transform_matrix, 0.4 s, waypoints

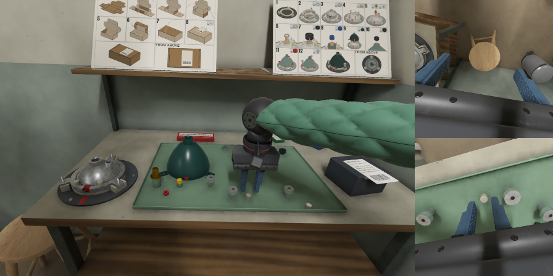R 675 -350 45, 0 0 -100, -1 100 0, 26. L 571 438 296, 0 0 -100, 0 100 0, 110. Base. Camera 256 -224 401, 90 -1 -44, 1 -100 3
right matrix: -1.000 -0.010 -0.004 0.675 -0.010 1.000 -0.005 -0.350 0.004 -0.005 -1.000 0.045; gripper: 0.026
left matrix: -1.000 0.002 -0.002 0.571 0.002 1.000 -0.001 0.438 0.002 -0.001 -1.000 0.296; gripper: 0.110
base: 0.000 0.000 0.000

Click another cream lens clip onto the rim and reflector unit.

right matrix: -1.000 -0.010 0.000 0.675 -0.010 1.000 0.006 -0.351 -0.001 0.006 -1.000 0.022
left matrix: -1.000 0.002 -0.002 0.571 0.002 1.000 0.000 0.438 0.002 0.000 -1.000 0.296
